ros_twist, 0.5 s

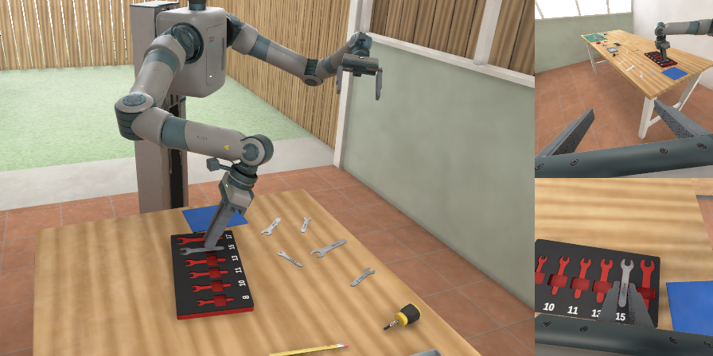R 414 -747 41, -37 -21 -91, -49 87 0, 19. L 662 12 258, 13 -83 -53, -97 -22 10, 128. Camera 820 -1690 692, -25 87 -42, 96 29 4

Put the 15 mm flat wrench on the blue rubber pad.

right_twist: {linear: {x: -0.001, y: -0.001, z: -0.018}, angular: {x: 0.02, y: 0.01, z: 0.00}}
right_gripper: {position: 0.019}
left_twist: {linear: {x: 0.000, y: 0.000, z: 0.000}, angular: {x: 0.00, y: 0.00, z: 0.00}}
left_gripper: {position: 0.128}
